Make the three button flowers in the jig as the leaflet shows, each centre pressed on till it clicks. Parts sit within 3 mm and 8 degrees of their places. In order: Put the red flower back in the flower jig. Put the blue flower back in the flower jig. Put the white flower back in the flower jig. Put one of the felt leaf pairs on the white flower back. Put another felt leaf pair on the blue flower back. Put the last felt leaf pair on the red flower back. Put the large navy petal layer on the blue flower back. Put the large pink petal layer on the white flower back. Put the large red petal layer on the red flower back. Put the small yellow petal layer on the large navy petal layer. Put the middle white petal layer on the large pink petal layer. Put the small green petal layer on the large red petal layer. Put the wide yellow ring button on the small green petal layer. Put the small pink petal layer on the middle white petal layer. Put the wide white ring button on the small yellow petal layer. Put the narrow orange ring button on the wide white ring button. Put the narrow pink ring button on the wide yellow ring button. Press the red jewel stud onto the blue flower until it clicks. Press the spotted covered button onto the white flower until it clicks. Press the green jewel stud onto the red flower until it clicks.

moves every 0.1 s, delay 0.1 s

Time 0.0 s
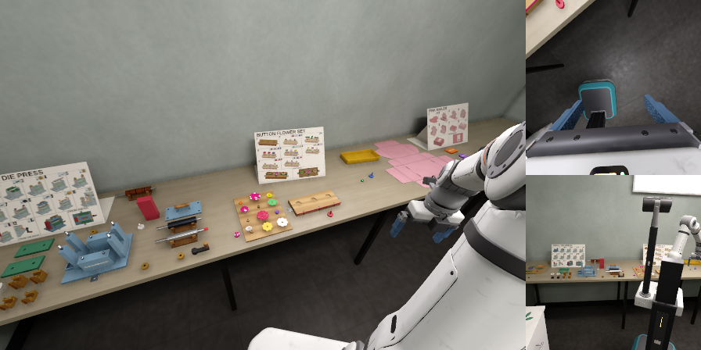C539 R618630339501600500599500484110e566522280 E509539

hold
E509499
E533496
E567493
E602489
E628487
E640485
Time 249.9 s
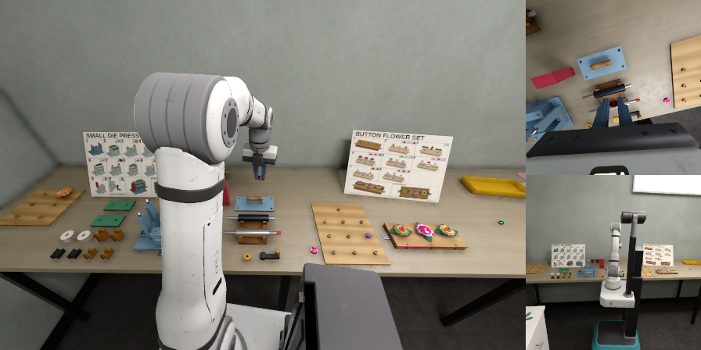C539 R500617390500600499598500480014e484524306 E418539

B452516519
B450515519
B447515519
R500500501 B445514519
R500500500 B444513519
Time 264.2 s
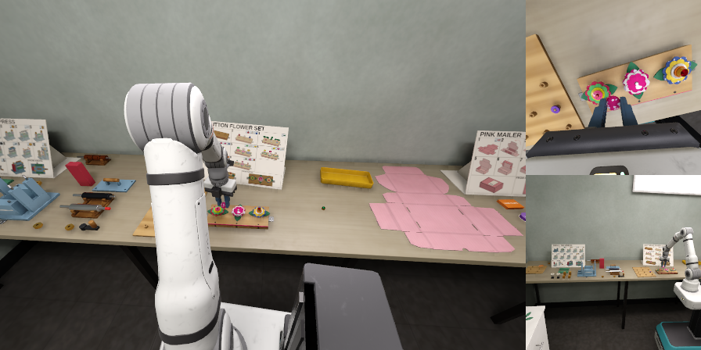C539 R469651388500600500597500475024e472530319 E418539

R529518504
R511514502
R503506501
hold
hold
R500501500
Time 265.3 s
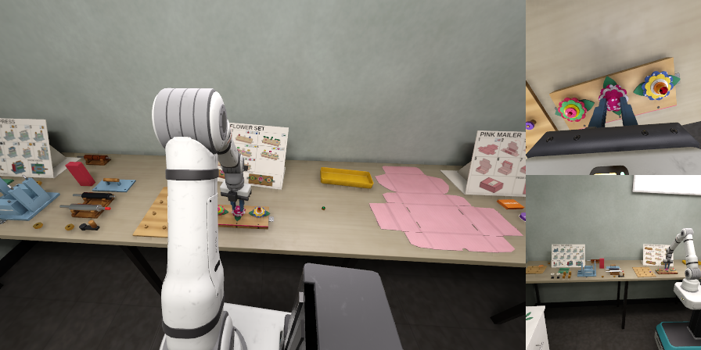C539 R477658389500600500597500475024e475533324 E418539

R500506500
R500506500
R500508500
R500509500
R500500501
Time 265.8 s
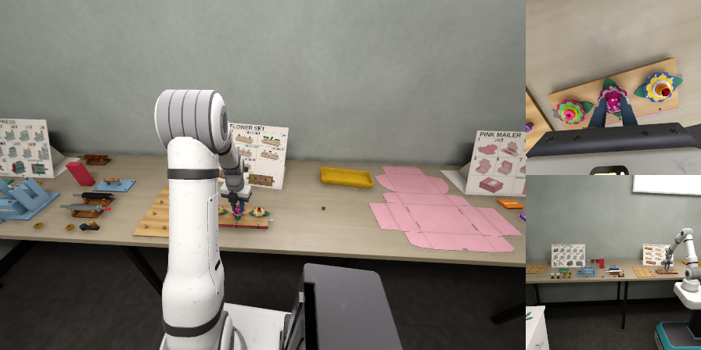C539 R477660389501600500597500475024e475534326 E418539

R500500500
hold
hold
hold
hold
R500501500500501500510
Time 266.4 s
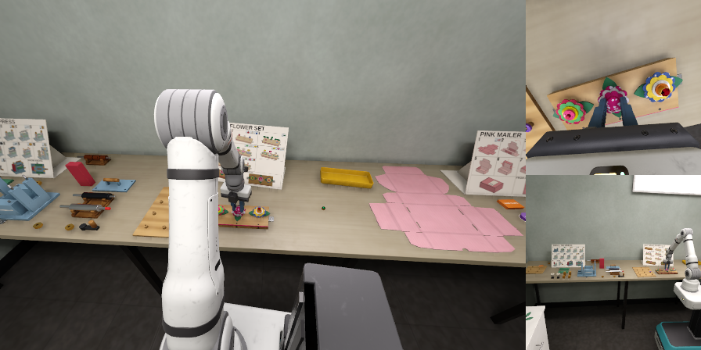C539 R477659389500600500597500475024e475533325 E418539

R500500500
R500499500
hold
hold
hold
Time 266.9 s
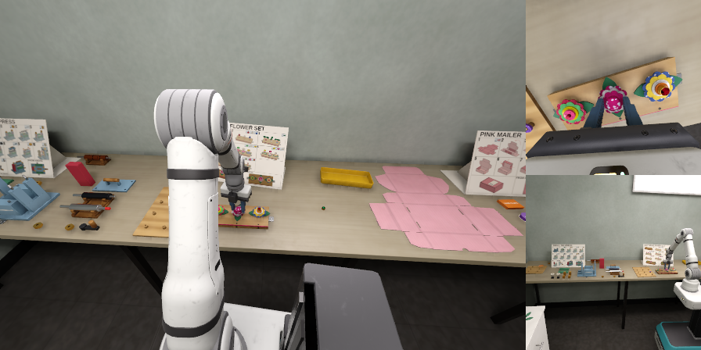C539 R477659389500600500596500474034e475533325 E418539

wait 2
R501487500
R506475500500500500492
R526475503
R548486505
R562495508
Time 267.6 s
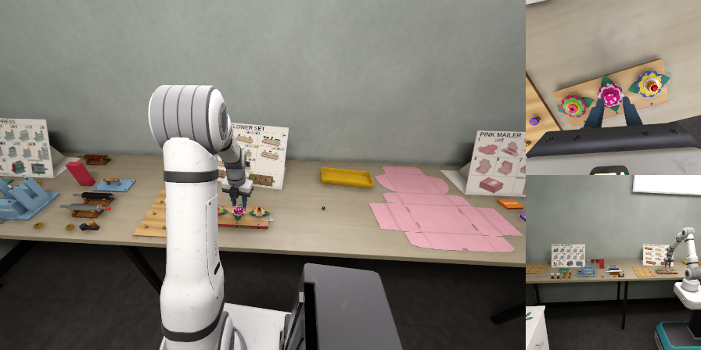C539 R484651390500600500596500474026e479531321 E418539

R565498507
R566500507500500500500
R567500507
R567500507
R566500508
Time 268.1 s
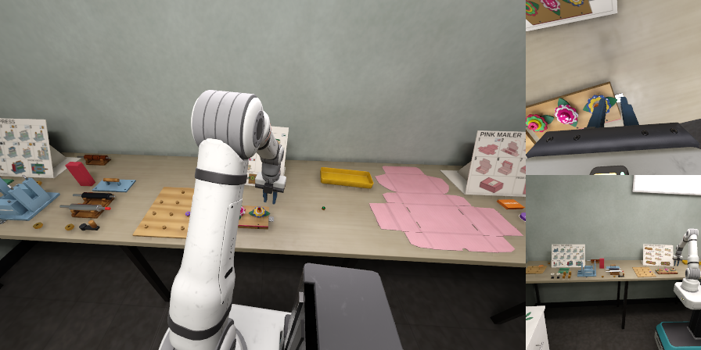C539 R517650393499600500596500474026e494536325 E418539

R566501508
R566501507
R566501507
R565502508
R562510507
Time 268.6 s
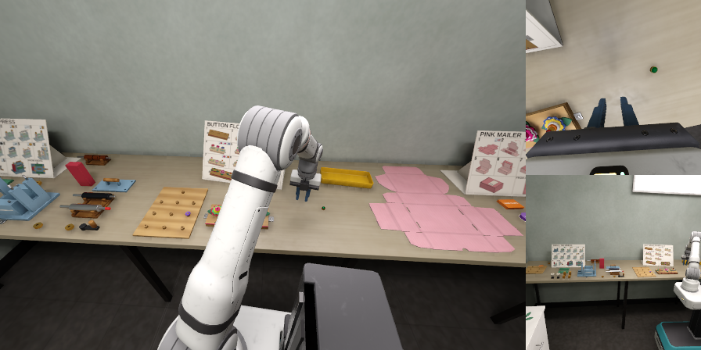C539 R550651397500600500596500474026e511546330 E418539

R556518506
R538524504
R519524503
R505516501
hold
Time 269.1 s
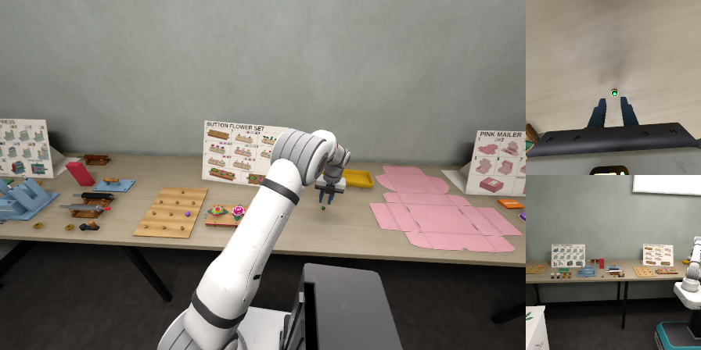C539 R570660399500600499596500474026e522557334 E418539

hold
hold
hold
R500507500
R500515500
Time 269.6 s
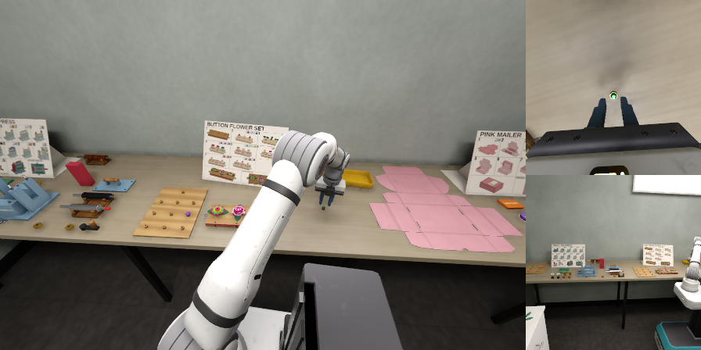C539 R570661399500600500596500474026e522557335 E418539

R500519500
R500516500
R500511500
R500507500
hold
